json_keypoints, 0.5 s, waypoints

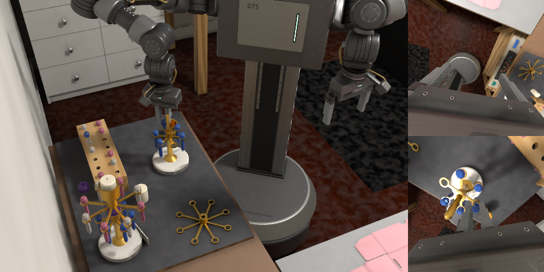R 405 -282 165, 0 0 -100, -5 -100 0, 17. L 419 248 312, 0 0 -100, 67 -74 0, 110. Base. Camera 1465 125 1116, -72 -19 -67, -25 97 0
{"right": {"points": [405.8, -281.8, 285.0, 406.2, -263.8, 164.9, 404.2, -300.7, 165.1]}, "left": {"points": [419.4, 248.5, 432.2, 463.1, 200.4, 312.2, 375.6, 296.5, 312.2]}, "base": [0.0, 0.0, 0.000]}

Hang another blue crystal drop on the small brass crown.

{"right": {"points": [405.9, -282.5, 269.4, 407.5, -258.8, 149.4, 404.9, -305.7, 149.3]}, "left": {"points": [419.7, 248.8, 431.9, 463.4, 200.7, 311.9, 375.8, 296.8, 312.0]}, "base": [0.3, 0.0, 0.000]}
